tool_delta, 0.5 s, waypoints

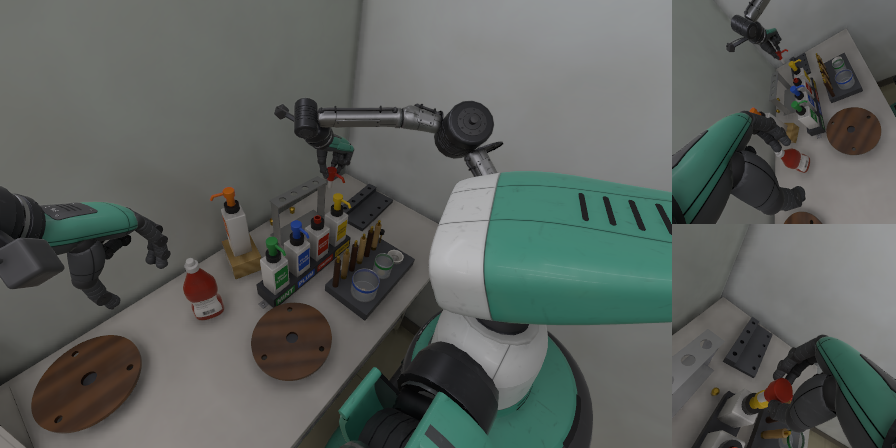R 19 480 716, 3 100 4, 65 -5 76, 23, tips 15 26 124, 24 63 125, 6 65 125, -10 43 56, -22 42 51. L -234 335 237, 0 100 0, -37 0 -93, 53, tips 16 -13 125, 24 -81 126, 7 -81 126, -10 -40 66, -21 -39 60. Base. Camera 800, 5 69 72, 100 -7 0

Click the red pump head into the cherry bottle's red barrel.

R485430540500500502485t501508498i499496499m500496499r500500499l500500500 L500500501500500500501t500500500i500499500m500500500r500500500l499500499 B500500500
